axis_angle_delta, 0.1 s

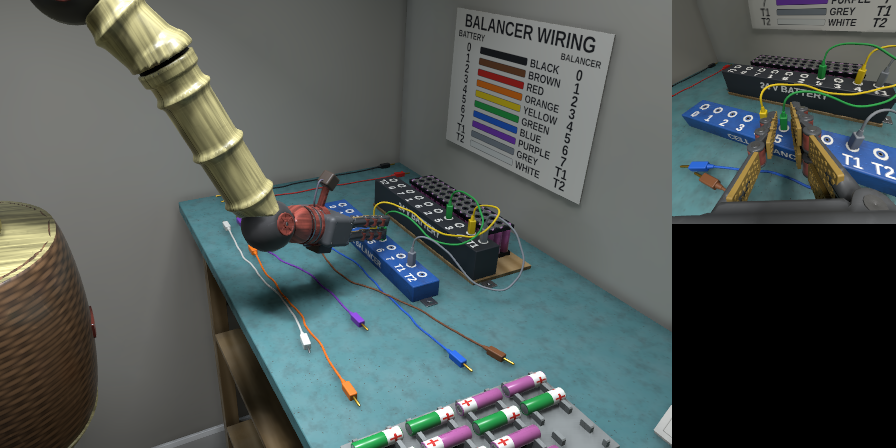R 720 -31 79, 87 35 -35, 37 -93 1, 19. Base. Camera 239 -877 576, 38 80 -45, 90 -43 0

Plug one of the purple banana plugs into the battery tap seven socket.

position: -2.4 -1.4 4.4; rotation: -0.37 0.61 0.70 5.3; gripper: 2.5
base: 0.0 0.0 0.0
